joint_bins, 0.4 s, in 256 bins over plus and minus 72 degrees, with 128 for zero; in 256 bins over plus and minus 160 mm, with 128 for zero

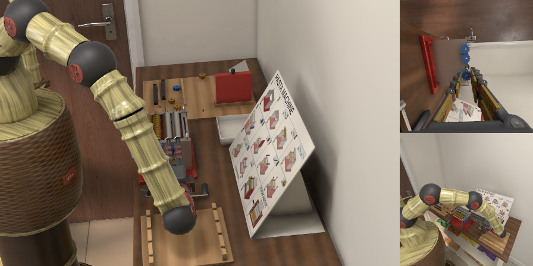R joints 15 54 42 55 50 109 -69, 515 83 112, -48 88 1, 0 -1 100, 23. Torso joints 278. Base. Camera 1177 -1131 1026, -37 77 -52, 91 40 -5

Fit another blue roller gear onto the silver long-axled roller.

128 125 130 131 128 126 126 25 128 128 128 128
